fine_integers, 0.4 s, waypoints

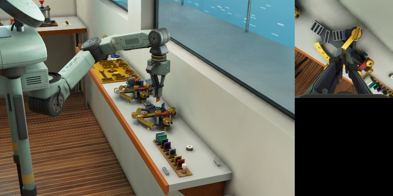R 684 -93 127, 0 0 -100, 55 -84 0, 3. Base. Camera -29 -1547 776, 38 84 -38, 91 -41 1
68424,-9279,12720,30084,8959,13,308,0,0,0

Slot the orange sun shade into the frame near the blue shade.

69877,-4642,8707,29654,10523,22,2,-16,37,2
